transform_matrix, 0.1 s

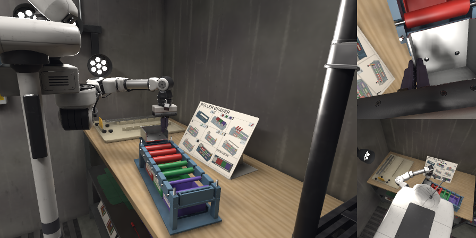R 634 68 168, 0 0 -100, -99 16 0, 4. Base. Camera 126 -865 516, 51 82 -27, 85 -52 4
matrix: -0.158 -0.987 0.004 0.634 -0.987 0.158 0.001 0.068 -0.001 -0.004 -1.000 0.168; gripper: 0.004
base: 0.000 0.000 0.000

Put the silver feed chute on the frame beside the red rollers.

matrix: -0.158 -0.987 0.004 0.633 -0.987 0.158 0.002 0.068 -0.003 -0.004 -1.000 0.161; gripper: 0.000
